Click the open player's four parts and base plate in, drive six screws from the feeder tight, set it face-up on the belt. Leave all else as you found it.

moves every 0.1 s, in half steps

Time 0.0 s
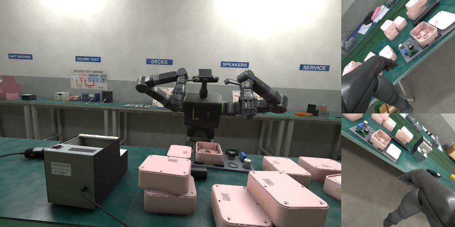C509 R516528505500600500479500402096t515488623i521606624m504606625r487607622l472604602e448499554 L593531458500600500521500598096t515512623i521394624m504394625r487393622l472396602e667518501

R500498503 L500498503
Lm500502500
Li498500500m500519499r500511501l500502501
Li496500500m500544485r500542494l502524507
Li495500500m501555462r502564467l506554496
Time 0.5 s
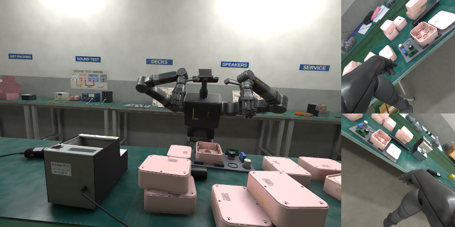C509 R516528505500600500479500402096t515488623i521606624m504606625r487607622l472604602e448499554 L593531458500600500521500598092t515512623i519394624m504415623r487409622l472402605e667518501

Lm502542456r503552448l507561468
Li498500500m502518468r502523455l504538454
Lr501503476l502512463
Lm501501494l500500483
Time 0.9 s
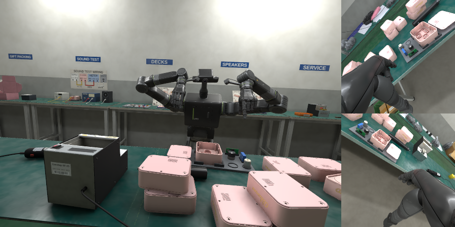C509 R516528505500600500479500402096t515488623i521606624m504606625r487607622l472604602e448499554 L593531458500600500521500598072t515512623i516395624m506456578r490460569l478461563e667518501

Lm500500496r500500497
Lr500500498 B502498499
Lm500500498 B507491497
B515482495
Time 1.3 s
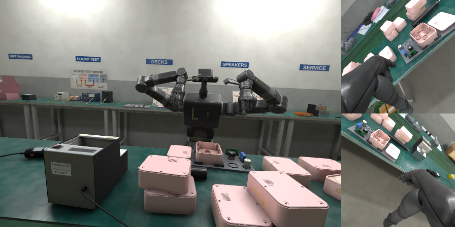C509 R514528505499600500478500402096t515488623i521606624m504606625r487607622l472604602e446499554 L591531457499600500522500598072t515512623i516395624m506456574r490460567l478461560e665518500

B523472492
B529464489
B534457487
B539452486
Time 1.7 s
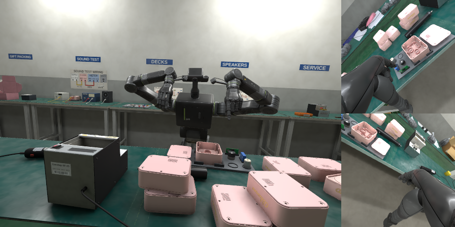C509 R495528498500600500475500403096t515488623i521606624m504606625r487607622l472604602e429499550 L571531448500600500524500597072t515512623i516395624m506456574r490460566l478461560e645518490

B541449485
B542447484
B543446484
B543447484
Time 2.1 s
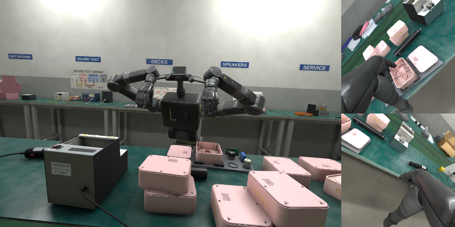C509 R461528489500600500471500404096t515488623i521606624m504606625r487607622l472604602e401499544 L535531435500600500529500596072t515512623i516395624m506456574r490460566l478461560e615518474

B539451485
B535456486
B531462489
B525469491
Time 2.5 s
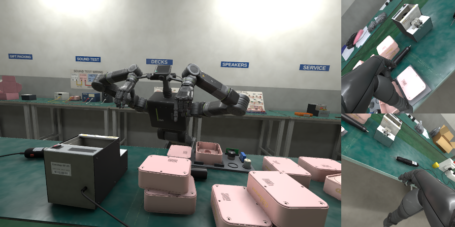C509 R436528483500600500467500406096t515488623i521606624m504606625r487607622l472604602e377498540 L507531427500600500533500594072t515512623i516394624m506456574r490460566l478461560e588518462

B518477493
B510487496
R506496502
hold
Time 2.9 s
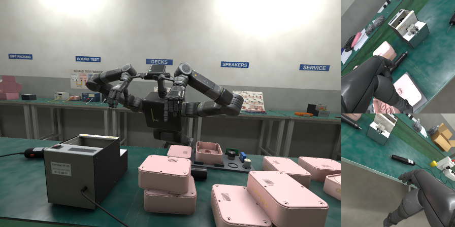C509 R430528482500600500466500406096t515488623i521606624m504606625r487607622l472604602e369498539 L500531425500600500534500594072t515512623i516394624m506456574r490460566l478461560e579518458

hold
hold
hold
L497498500
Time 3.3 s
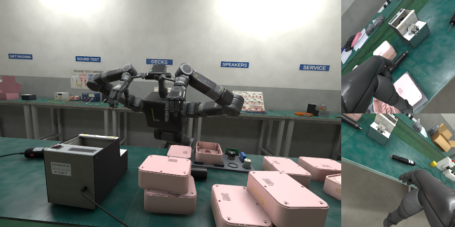C509 R430528481500600500466500406096t515488623i521606624m504606625r487607622l472604602e369499539 L501531424500600500534500594072t515512623i516394624m506456574r490460566l478461560e579518458

hold
hold
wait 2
R499500501 L500500500
R500502500e499496501 L500502500e501496501
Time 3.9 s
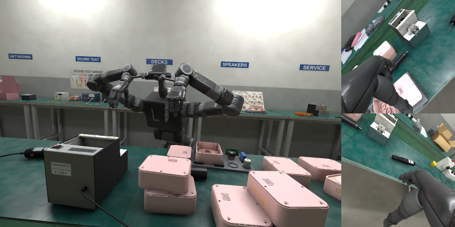C509 R430528481500600500466500406096t515488623i521606624m504606625r487607622l472604602e369499539 L501531424500600500534500594072t515512623i516394624m506456574r490460566l478461560e579518458

Re499488504 Le505488507
Re498478509 Le508478512
Re498474511 Le509474516
R500500503e498474511 L500500503e509472516
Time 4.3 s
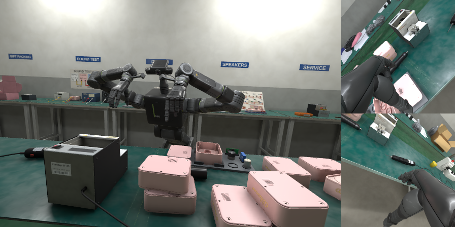C509 R430528481500600500466500406096t515488623i521606624m504606625r487607622l472604602e369494541 L501531424500600500534500594072t515512623i516394624m506456574r490460566l478461560e581514461

R500500503e499476510 L499500501e506474514
Re501480508 L499498501e505480510
R499496501 L500496503e505488507
R499498501 L500498503
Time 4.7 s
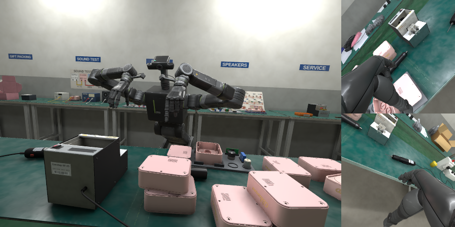C509 R430528481500600500466500406096t515488623i521606624m504606625r487607622l472604602e369490543 L501531424500600500534500594072t515512623i516394624m506456574r490460566l478461560e582510463

hold
hold
hold
hold
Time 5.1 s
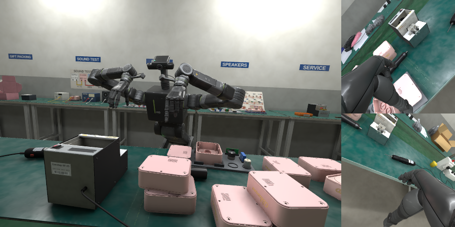C509 R430528481500600500466500406096t515488623i521606624m504606625r487607622l472604602e369490543 L501531424500600500534500594072t515512623i516394624m506456574r490460566l478461560e582510463

L518498495t500498500i500501500
L539502486500498500500t500493502i500507502
L558504477500496500500t500488501i500511501
L569506473500494500500t500485501i500515501
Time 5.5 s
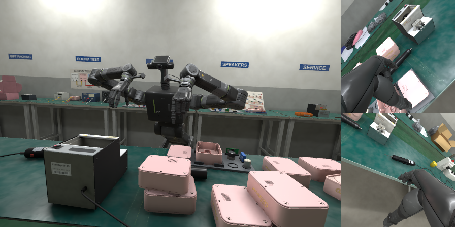C509 R430528481500600500466500406096t515488623i521606624m504606625r487607622l472604602e369490543 L509532421500600500532500595058t515503625i516404626m506456574r490460566l478461560e586512465

L575506470500494500500i500512500
L578506470500494500500t500490500i500512500
L575506470t500489500i500512500
L575506470499496499500t500488500i500512500e537508530
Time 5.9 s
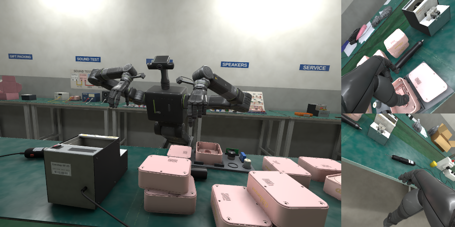C509 R430528481500600500466500406096t515488623i521606624m504606625r487607622l472604602e369490543 L524534414500600501529499596036t515489625i516420625m506456574r490460566l478461560e595515471

L576506469499494499500t500490500i500512500
L575504470499494501500t500491500i500510500
L575508470500494500500t500491500i500505500
L573506472500494500500t500500499i500503499
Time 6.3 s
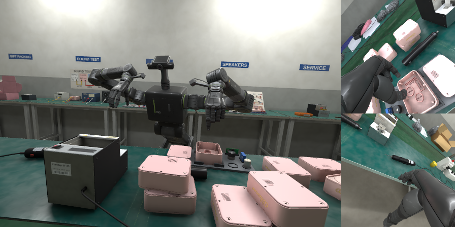C509 R430528481500600500466500406096t515488623i521606624m504606625r487607622l472604602e369490543 L538535408500600500525500597021t515479625i516430626m506456574r490460566l478461560e602517477

L576506471499494499500t500495498i500509498m500500499r500500498l501499498
L576506471t500497500i499501500m499500500r500500499l501500500
L575506470499496499500t500494500i500503500l501500499
L575506470500494500500t501489498i501507498m500500497r500500498l500500498
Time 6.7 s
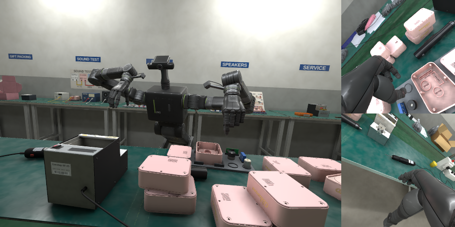C509 R430528481500600500466500406096t515488623i521606624m504606625r487607622l472604602e369490543 L555538401500600500522500598014t515474624i516434625m506456574r490460565l479461559e606519481

L575506470500494500500t500501500i500499500m500500501r500500501l500500501
L573508472500494500500t499503501i499496501r500500501l500500501e509496511
L566522473499494499500m500500502
L557536478
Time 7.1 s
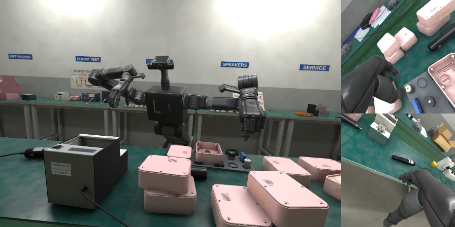C509 R430528481500600500466500406096t515488623i521606624m504606625r487607622l472604602e369490543 L570542395500600500517500598016t515475625i515433625m506456574r490460566l479461560e608519484

L535552488
L515558495
L503552500
L499540501
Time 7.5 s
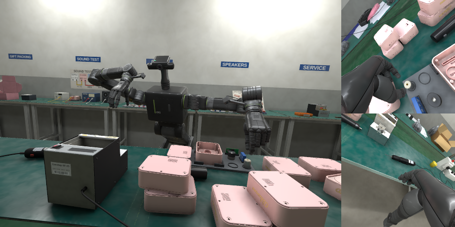C509 R430528481500600500466500406096t515488623i521606624m504606625r487607622l472604602e369490543 L574552393500600500517500598016t515475625i515432625m506456574r490460566l479461560e610522486

L497518503
L497504503
hold
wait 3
R499498504 L497494503
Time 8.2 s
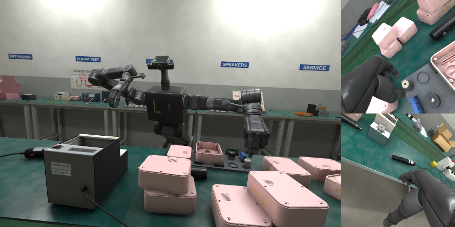C509 R430528481500600500466500406096t515488623i521606624m504606625r487607622l472604602e369490543 L573555393500600500517500598016t515475625i515432625m506456574r490460566l479461560e610523487

R499496504 L497492503
hold
L499496504
hold
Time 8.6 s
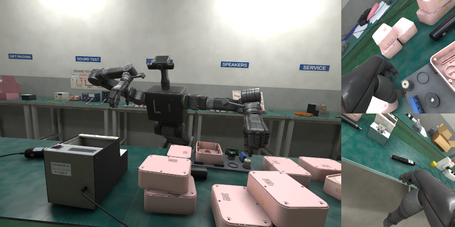C509 R430528482500600500466500406096t515488623i521606624m504606625r487607622l472604602e369490543 L573554393500600500517500598016t515475625i515432625m506456574r490460566l479461560e610523487

L500496503500498500500
L499496501
R503500503500500497500 L499496501
R510504504502502491500
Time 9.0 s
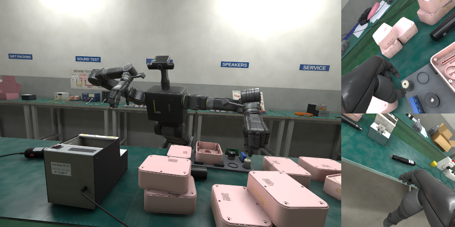C509 R431528482501600500466501406096t515488623i521606624m504606625r487607622l472604602e369490543 L573554393500600500516500599016t515475625i515432625m506456574r490460566l479461560e610523487

R517508505503502484500
R527512505506504476500e496508499
R537514506508506467500e497506500
R547514507509510460500e496508499
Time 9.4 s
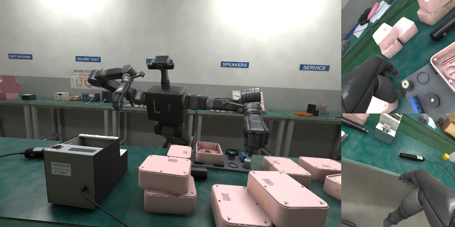C509 R438531482520598505464512407096t515488623i521606624m504606625r487607622l472604602e368491543 L573554393500600500516500599016t515475625i515432625m506456574r490460566l479461560e610523487

R554512508513514452500e494512498
R562508512517516445500e496512499
R567504512520520438500e496514499
R571494510526526432500e494516498
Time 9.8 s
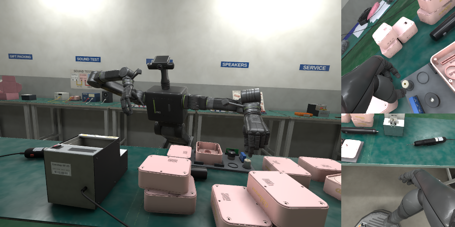C509 R452532484557581511462538415096t515488623i521606624m504606625r487607622l472604602e368494543 L573554393500600500516500599016t515475625i515432625m506456574r490460566l479461560e610523487

R574484507532532424500e493516499
R574472504539538420500e492516501
R566460497546542415500e492520501
R557448487551546412500e490526499
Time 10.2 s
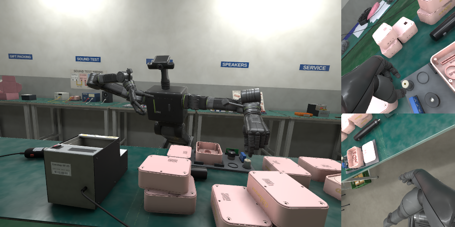C509 R469524484594534506476578442096t515488623i521606624m504606625r487607622l472604602e366497542 L573554393500600500516500599016t515475625i515432625m506456574r490460566l479461560e610522487

R544436475560552406500e492526501
R529432461565554405500e493524499
R511422446571556402500e493520496
R493418432575556401500e494522495
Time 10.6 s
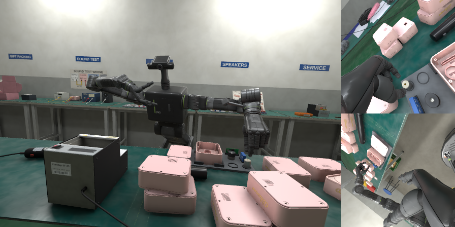C509 R474510475595480476515597480096t515488623i521606624m504606625r487607622l472604602e365501542 L573554393500600500517500599016t515475625i515432625m506456574r490460566l479461560e610523487

R473410419576554396500e498514493
R458406412575552395500
R443406407572550392500
R431414406571548390500
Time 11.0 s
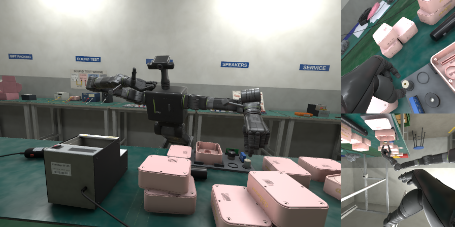C509 R463488453539451422583555508096t515488623i521606624m504606625r487607622l472604602e365502540 L573554393500600500516500599016t515475625i515432625m506456574r490460566l479461560e610522487

R421430411567546391500
R411450416569546390500
R411474426569546393500
R413494439565546397500
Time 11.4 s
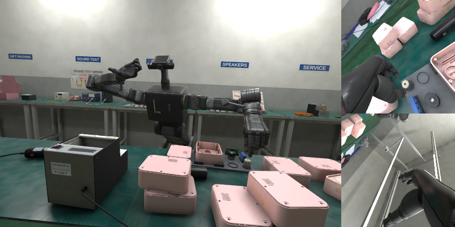C509 R443482434483489402597481485096t515488623i521606624m504606625r487607622l472604602e368500536 L573554393500600500517500599016t515475625i515432625m506456574r490460566l479461560e610522487

R424504456561544401500
R440504474554540412500
R458496490549534421500
R476490503544530429500
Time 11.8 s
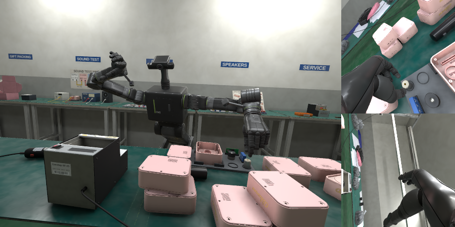C509 R431485430467541415564443448096t515488623i521606624m504606625r487607622l472604602e371496533 L573554393500600500516500599016t515475625i515432625m506456574r490460566l479461560e610522487

R489492512540526440500
R493502517541526445500
R491522522545524449500
R486542525548526455500e512482495
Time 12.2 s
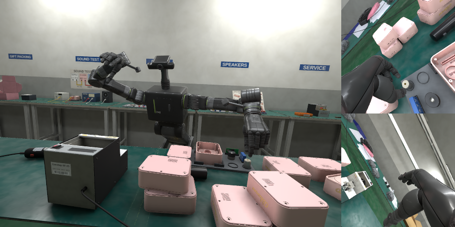C509 R430489434476575438529445422096t515488623i521606624m504606625r487607622l472604602e375492530 L573554393500600500516500599016t515475625i515432625m506456574r490460566l479461560e610522487

R480558528549526460500e511484497
R479564532549528466500e504494498
R479566535546528469500e505498494
R481562537544526475500e504502493
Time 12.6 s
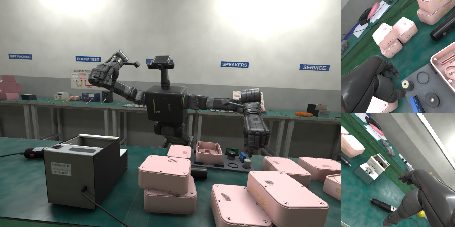C509 R427502440487593467504467406096t515488623i521606624m504606625r487607622l472604602e376490530 L573554393500600500516500599016t515475625i515432625m506456574r490460566l479461560e610522487

R484552536540522479500e500504497
R486544533534518482500e500504497
R489534530528516487500e501500499
R493524526522514490500
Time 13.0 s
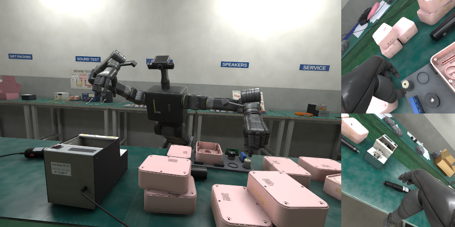C509 R424512448498600494487494401096t515488623i521606624m504606625r487607622l472604602e376491530 L573554393500600500517500599016t515475625i515432625m506456574r490460566l479461560e610522487

R496516520517510493500
R498510511
R498502506
R497500503500500500500
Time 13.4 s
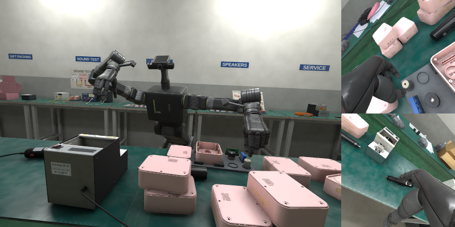C509 R424514450500600500483500401096t515488623i521606624m504606625r487607622l472604602e376491529 L573554393500600500516500599016t515475625i515432625m506456574r490460566l479461560e610522487

hold
hold
hold
L499518501
L499538501499502501500
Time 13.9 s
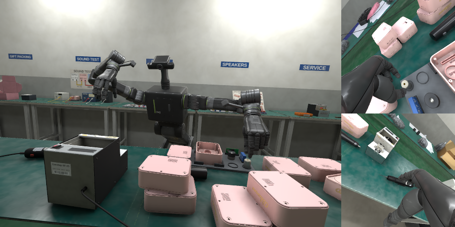C509 R424514450500600500483500401096t515488623i521606624m504606625r487607622l472604602e376491529 L573557393500600500517500599016t515475625i515432625m506456574r490460566l479461560e610523487

L501544501
L500532503500500500500
R499496504 L499516504
L497504503
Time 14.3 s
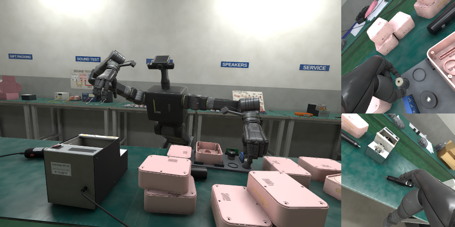C509 R424514450500600500483500401096t515488623i521606624m504606625r487607622l472604602e376491529 L573563393500600500517500599016t515475625i515432625m506456574r490460566l479461560e611524488

hold
Lt500495500i500503500
Lt500493500i500505500
Lt500493500i500505500
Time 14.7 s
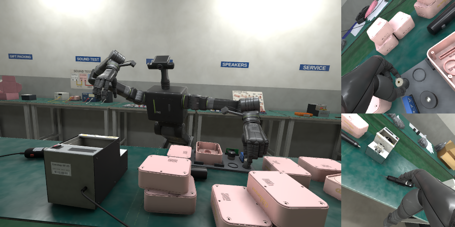C509 R424514450500600500483500401096t515488623i521606624m504606625r487607622l472604602e376491530 L573563393500600500517500599011t515471625i515435626m506457574r490460566l479461560e611524488

Lt500499500i500503500
Lt501493498i501506498r500500499
Lt502488496i502512496m500500497r500500497l500500498
L499492501t502483494i503516494l501500497
L499466501i502515495m500500497r500500497
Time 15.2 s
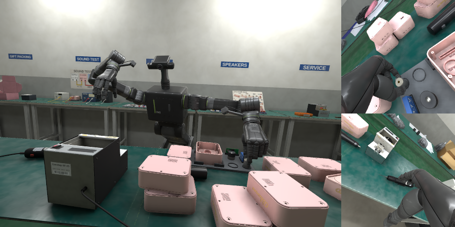C509 R424514450500600500483500401096t515488623i521606624m504606625r487607622l472604602e376491529 L573563393500600500517500599009t515470624i516436625m506456572r490460564l479461558e611524488

L496438504i502515495m500500497r500500497l501499497
L480422514m500500497r500500497
L459428531m500500497r500500497l500500498
L435454546m500500497r500500497l500500498
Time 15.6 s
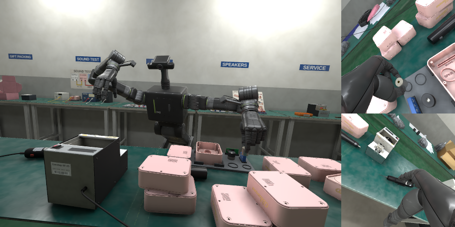C509 R424514450500600500483500401096t515488623i521606624m504606625r487607622l472604602e376491530 L569550396500600500517500599009t515470624i515436625m506456569r490460560l479460555e610522487

L417480557
L409496563m500500497r500499498l500499498
L409498563e495494493
L410504562m500500497r500499498l500499498
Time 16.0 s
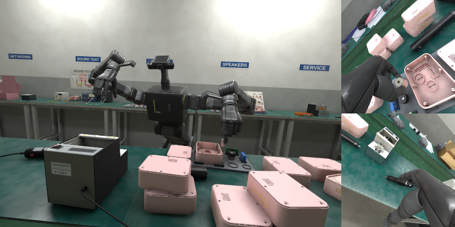C509 R424514450500600500483500401096t515488623i521606624m504606625r487607622l472604602e376491530 L555548406500600499517500599009t515470624i515436625m506456566r490460558l479460553e610522486

L418512556
L448530537
L477540517m500499499r499499499l500499499
L496530504
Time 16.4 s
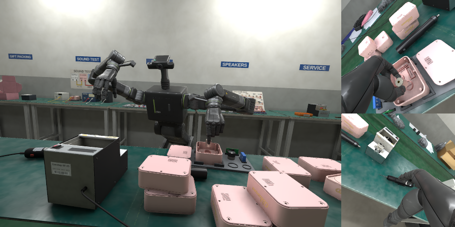C509 R424514450500600500483500401096t515488623i521606624m504606625r487607622l472604602e376491530 L541554415500600500517500599009t515470624i515436625m506456563r490459556l478459551e609522485

hold
Lr500498500
hold
hold
L500504500
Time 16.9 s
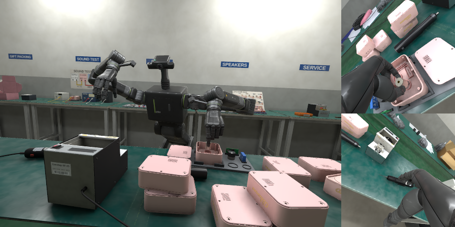C509 R424514450500600500483500401096t515488623i521606624m504606625r487607622l472604602e376491530 L541555415500600500517500599009t515470624i515436625m506455563r490457556l478458551e609523485

L500508500
L500512500
L499510501
L499508501
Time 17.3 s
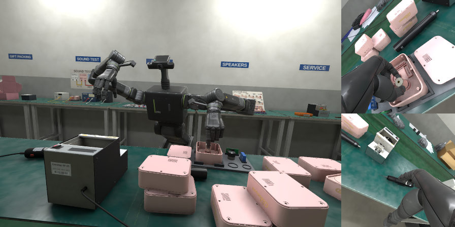C509 R424514450500600500483500401096t515488623i521606624m504606625r487607622l472604602e376491530 L541558415500600500517500599009t515470624i515436625m506455563r490457556l478458551e609523485

L500508503
L500508503
L500508503
hold
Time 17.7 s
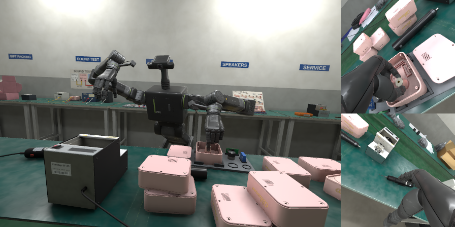C509 R424514450500600500483500401096t515488623i521606624m504606625r487607622l472604602e376491530 L541560415500600500517500599009t515470624i515436625m506455563r490457556l478458551e609524485

hold
Lt500484495
hold
hold
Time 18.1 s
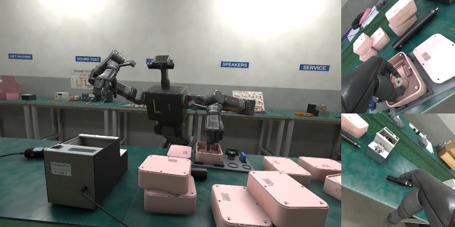C509 R424514450500600500483500401096t515488623i521606624m504606625r487607622l472604602e376491530 L541560415500600500517500599009t515469624i515436625m506455563r490457556l478458551e609524486

Lt500492498i501508498
Lt501500500i500501500
Lt500501500i500499500
Lt500501500i500498500
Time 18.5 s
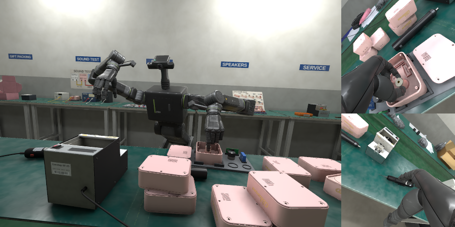C509 R424514450500600500483500401096t515488623i521606624m504606625r487607622l472604602e376491530 L541560415500600500517500599012t515471624i515435625m506455563r490457556l478458551e609524485

Lt500501500i500498500
hold
L497490503t500501500
L497478503i500501500
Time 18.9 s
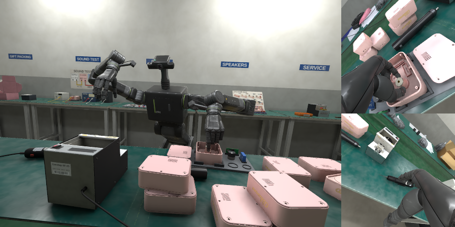C509 R424514450500600500483500401096t515488623i521606624m504606625r487607622l472604602e376491530 L541560415500600500517500599013t515472624i515433625m506455563r490457556l478458551e609524485

L497470503t500495500i500504500m500501512r500503510l501503509
L499470501t500495500
L499476501i500504500
Lt500496500i500505500
